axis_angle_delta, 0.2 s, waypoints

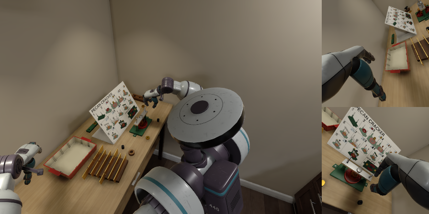R 665 -325 195, 9 -14 -99, 93 36 3, 17, tips 21 32 153, 23 84 155, 9 54 93. L 640 448 281, 27 13 -95, -80 59 -15, 119, tips 21 14 152, 30 -130 154, 6 -130 154. Base. Camera -61 406 1011, 51 -59 -63, -73 -68 6

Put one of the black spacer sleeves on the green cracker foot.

right position: -1.3 -3.4 -2.1; rotation: -0.53 -0.12 0.84 8.9; gripper: 1.6; thumb: 0.0 0.0 0.0; index: 0.0 0.0 0.0; middle: 0.0 0.0 0.0
left position: 0.0 0.0 0.0; rotation: 0.72 0.62 0.32 0.1; thumb: 0.0 0.0 0.0; index: 0.0 0.0 0.0; middle: 0.0 0.0 0.0
base: 0.0 0.0 0.0
